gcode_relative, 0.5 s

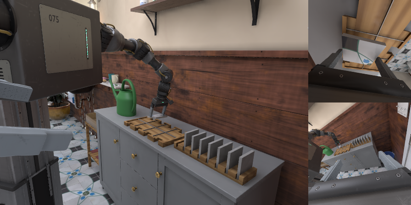R 344 -347 435, 35 87 -34, 86 -44 -26, 110. L 214 739 97, -24 12 -96, -61 -79 6, 99. Base. Camera 536 -524 505, -26 94 -24, 96 27 2

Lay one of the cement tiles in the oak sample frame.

T2 G91 G1 X-4.2 Y5.2 Z-20.5 A3.3 B4.0 C0.2 S89.6
